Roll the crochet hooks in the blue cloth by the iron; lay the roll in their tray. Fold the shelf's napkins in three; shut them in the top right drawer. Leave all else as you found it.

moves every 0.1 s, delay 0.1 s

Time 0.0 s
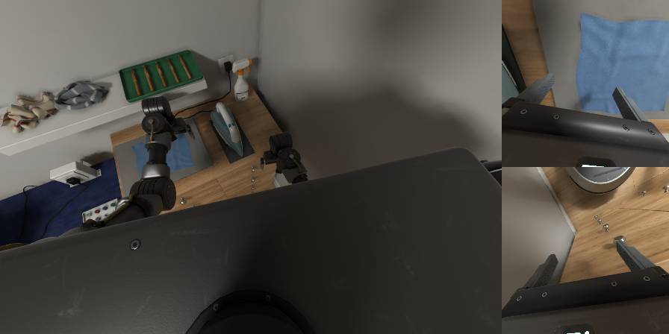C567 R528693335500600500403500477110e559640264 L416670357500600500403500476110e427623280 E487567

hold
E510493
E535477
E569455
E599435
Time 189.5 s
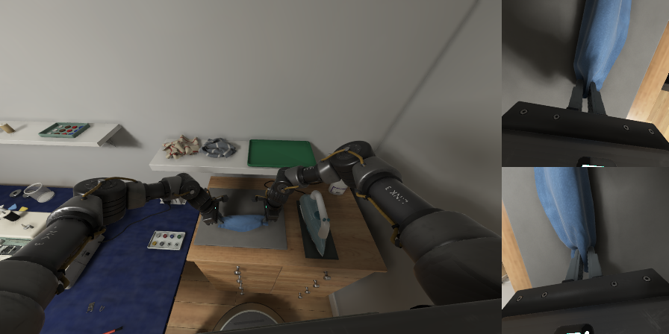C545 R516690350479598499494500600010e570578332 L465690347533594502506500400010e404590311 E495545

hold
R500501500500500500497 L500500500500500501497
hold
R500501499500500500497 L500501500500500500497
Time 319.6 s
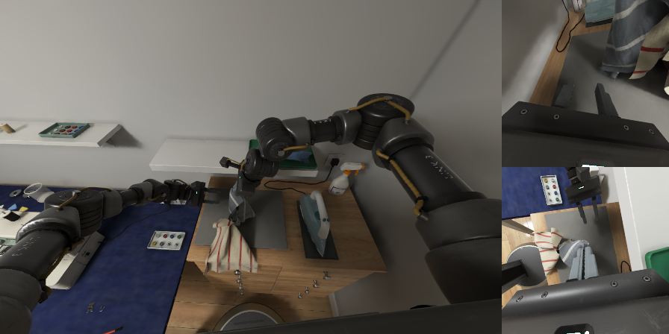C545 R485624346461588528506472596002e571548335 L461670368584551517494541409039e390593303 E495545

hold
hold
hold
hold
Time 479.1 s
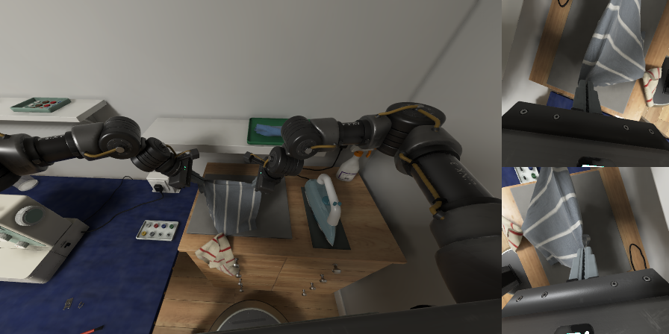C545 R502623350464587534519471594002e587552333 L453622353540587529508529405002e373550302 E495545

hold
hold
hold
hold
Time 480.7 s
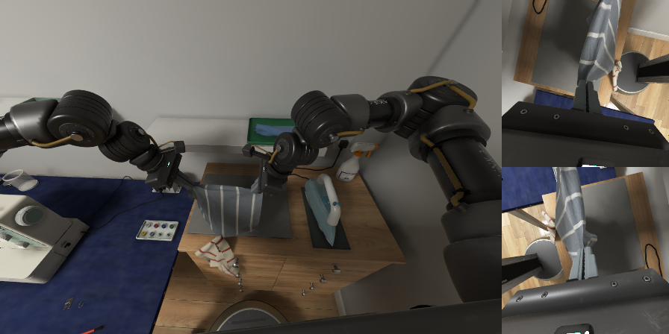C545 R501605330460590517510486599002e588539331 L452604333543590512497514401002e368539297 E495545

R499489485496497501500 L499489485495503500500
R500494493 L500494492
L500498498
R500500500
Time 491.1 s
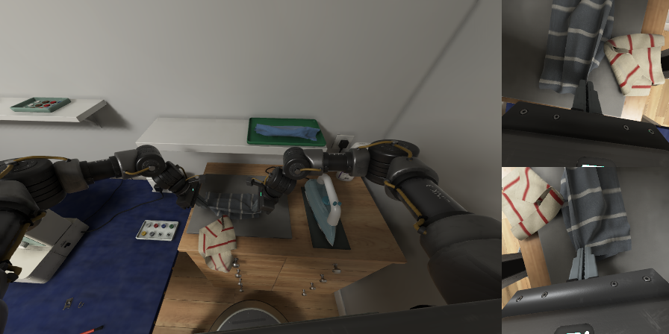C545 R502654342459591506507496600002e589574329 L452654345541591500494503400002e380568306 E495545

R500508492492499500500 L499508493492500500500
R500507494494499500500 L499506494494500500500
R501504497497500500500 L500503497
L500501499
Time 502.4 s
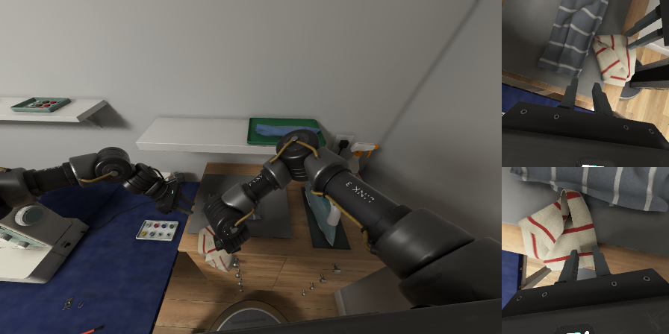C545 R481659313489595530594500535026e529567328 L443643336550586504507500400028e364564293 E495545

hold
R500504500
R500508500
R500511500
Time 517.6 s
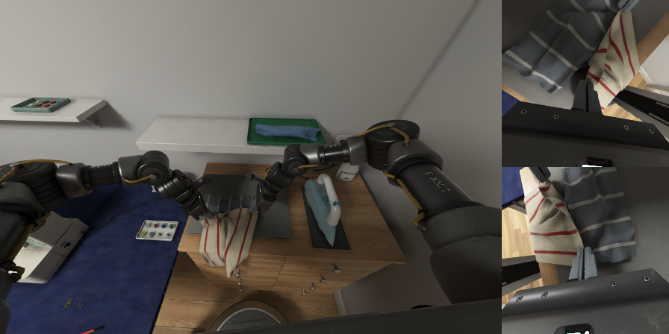C545 R499653341452587491506514599002e585563332 L461651332540591498545479413002e381570306 E495545

L497498509496512495500
L498500509495512496500
L498502509495512496500
L498503509495512497500
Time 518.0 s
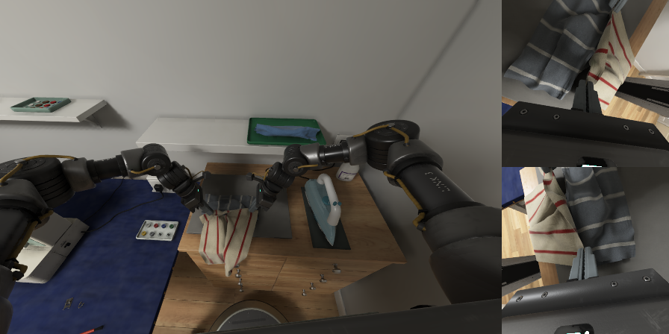C545 R499653341453588491506514599002e585563332 L460650337546587483525469408002e386569310 E495545

L497504508496511497500
L498503507497509497500
L499502505498507498500
L500501503
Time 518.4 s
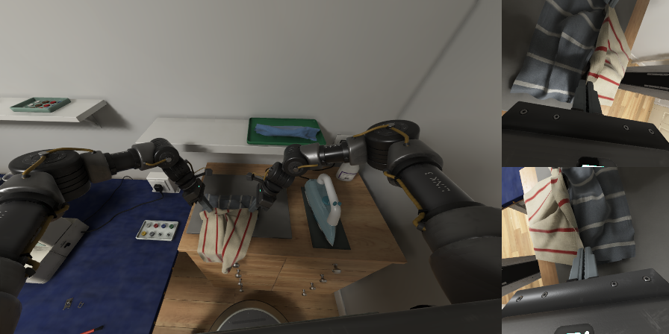C545 R499653341452587491506514599002e585563332 L459652340547584472510463407002e393568314 E495545

hold
L499500500500500500500
hold
hold
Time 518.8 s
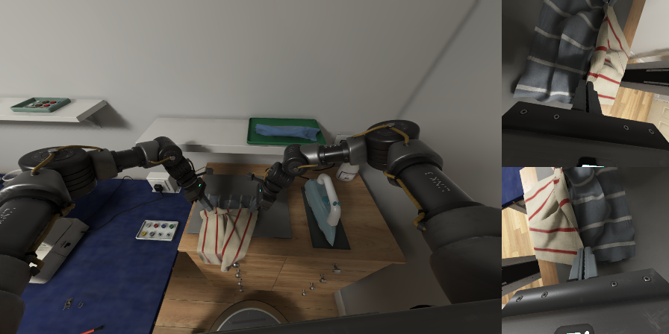C545 R499653341452587491506514599002e585563332 L459652341546584470507463407002e394568314 E495545

hold
L500503503501502500500
L499506506503504500500
L499508508505505500500
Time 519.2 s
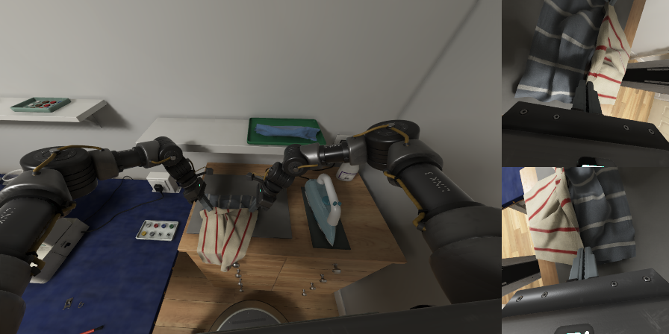C545 R499653341452587491506514599002e585563332 L458653342546584470506464407002e394568314 E495545

L499507507505505500500
L499505504503503500500
hold
hold
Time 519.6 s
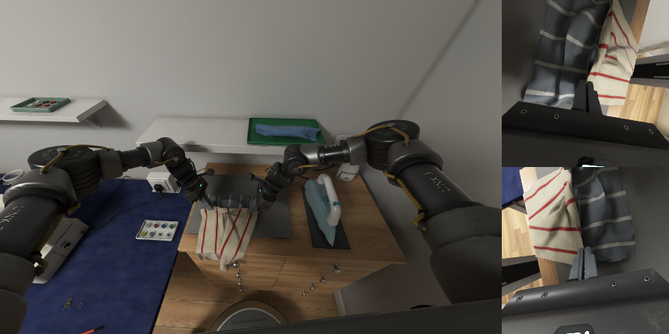C545 R499653341452587491506514599002e585563332 L458655344544585472501469405002e397568315 E495545

hold
L500500500500500500513
hold
hold
hold
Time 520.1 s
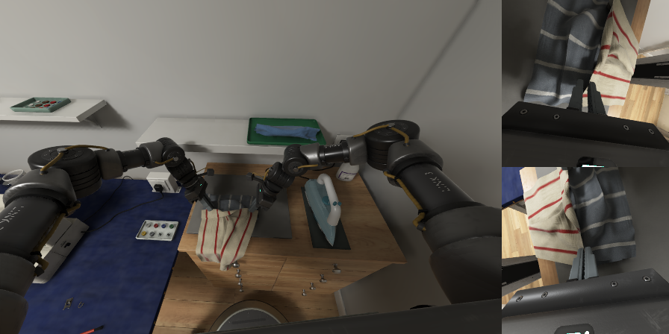C545 R499653341452587491506514599002e585563332 L458655344544585472501469405015e397568315 E495545

hold
hold
L499495502503501500500
L497490504506502500505
L494486505508502500500
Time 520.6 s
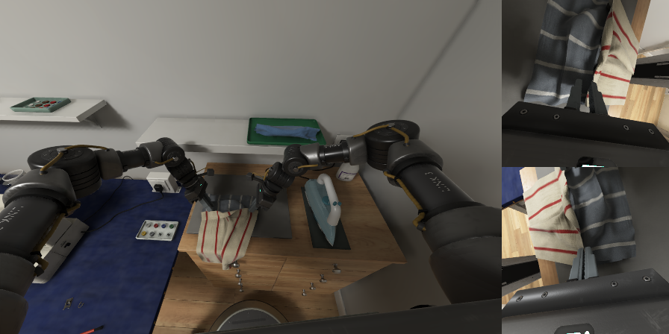C545 R499653341452587490506514599002e585563332 L457654344544586474500471404015e395566315 E495545

L492485504510503500518
L490485501513503501500
L489486499515503502507
L490489497514503502500
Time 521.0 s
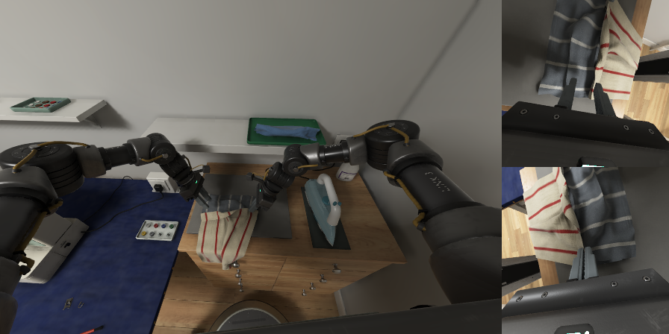C545 R499653341452587490506514599002e585563332 L454648345542590487496487401039e385562310 E495545

L492491496510502501500
L495496497505501500500
hold
L500500500
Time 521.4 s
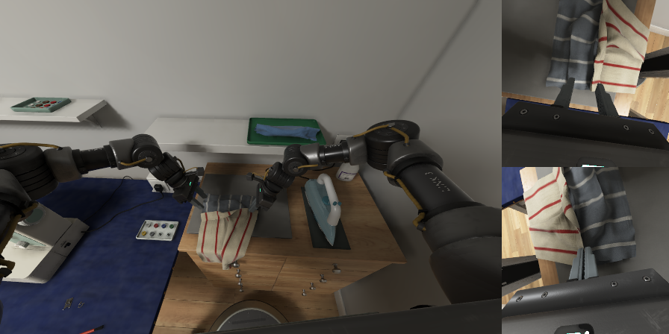C545 R499653341452587491506514599002e585563333 L451645345541591497494500400040e380561307 E495545

L501500500500500500500
Le501496501
hold
hold
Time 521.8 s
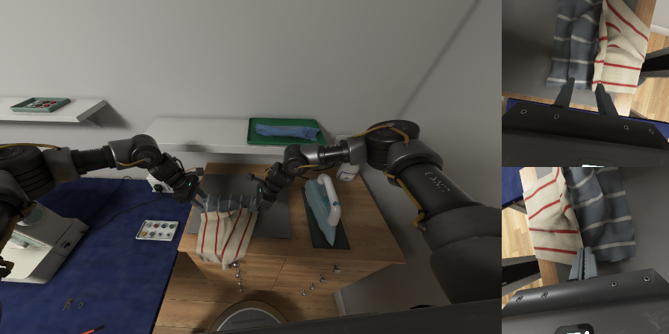C545 R499653341452587490506514599002e585563332 L451645344541591497494500400040e380560307 E495545

hold
R500504502497500502500
R501507504495501504500
R501508505493501505500
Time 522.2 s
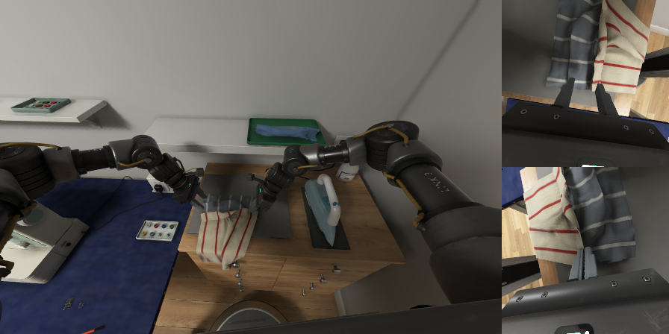C545 R499654341452587489506515599002e585564332 L451645345541591497494500400040e380560307 E495545

R501506504494501505500
R501504502496500504500
hold
hold
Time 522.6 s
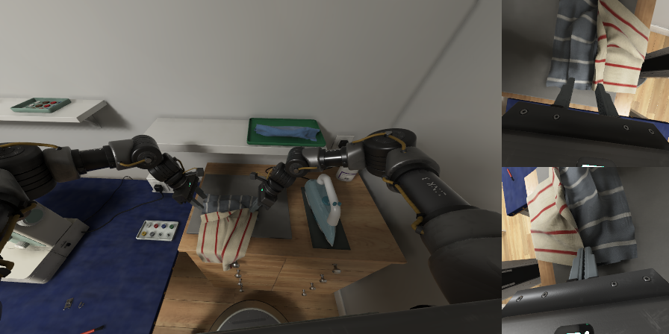C545 R499657343446582483506524597002e587568331 L451645345541591497494500400040e380560307 E495545

hold
R500500500500500499516
hold
hold
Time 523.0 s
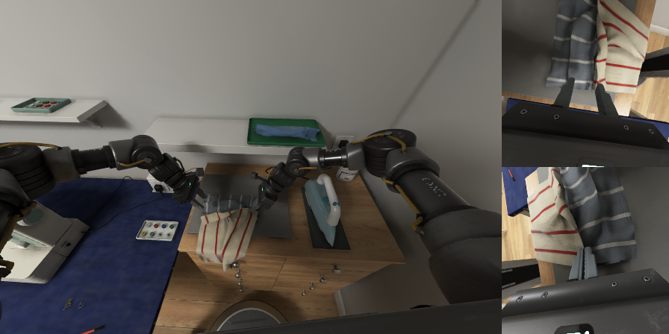C545 R499657343446583483506524597004e586568331 L451645345541591497494500400040e380560307 E495545

hold
hold
hold
R500499504502500500500
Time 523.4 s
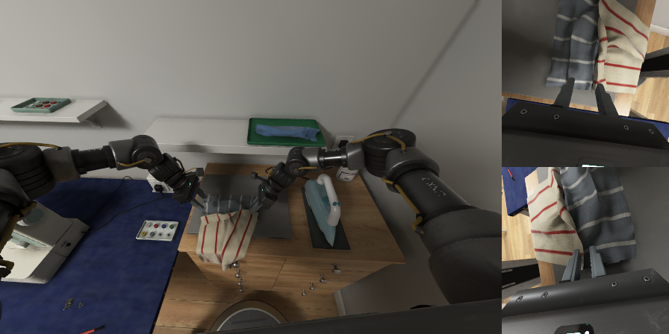C545 R499657343446583483506524597018e586568331 L451645345541591497494500400040e380560307 E495545

R501498508504500500505
R502496509506500500500
R503494507507500499507
R505492505509500498500
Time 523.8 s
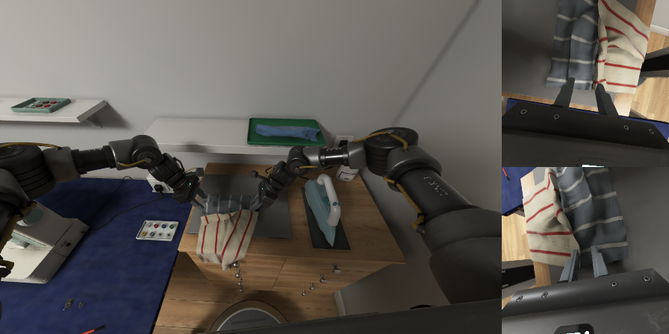C545 R500656346446584488506518598025e587567331 L451645345541591497494500400040e380560307 E495545

R506490503510500498500
R507489502510500498500
R507488502510500498503
R506489501508500498500
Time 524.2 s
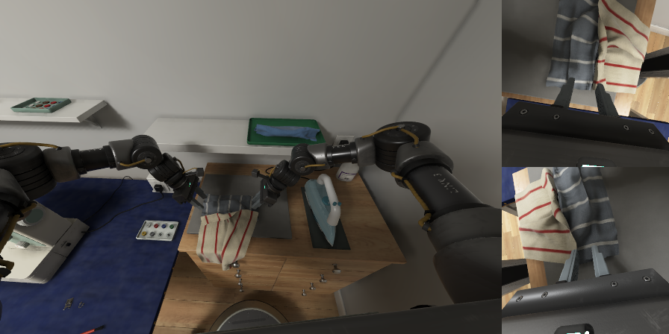C545 R502651348449586500506504600028e590563331 L451645345541591497494500400040e380560307 E495545

R505491501506500499500
hold
hold
hold
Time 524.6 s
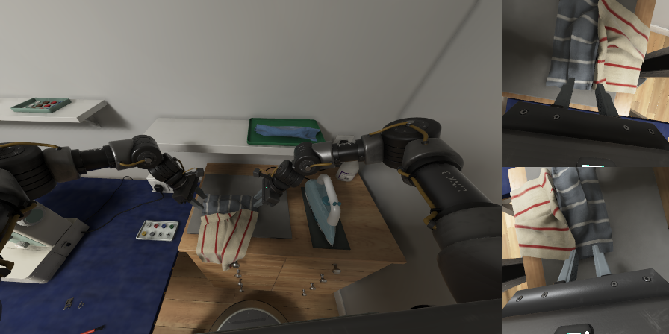C545 R504649348450586506506496600028e593560331 L451645345541591497494500400040e380560307 E495545

L501501494500500501500
L502503487500500501496
L504505480500500502500
L505508478500500502494
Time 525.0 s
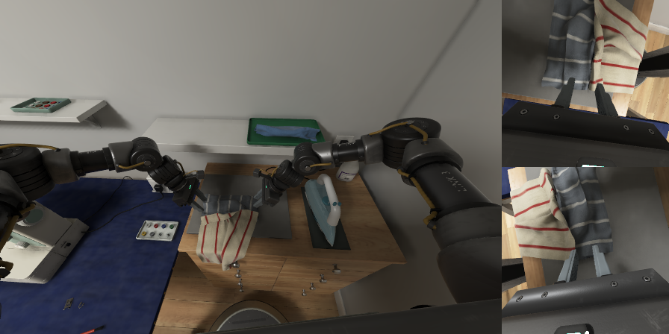C545 R504649348450586506506497600028e593560330 L452647340540592497494500400036e379561306 E495545

R500499500 L505511479500500502500
L504513482500500502500
L503514487501500502500
L503516491501500502500
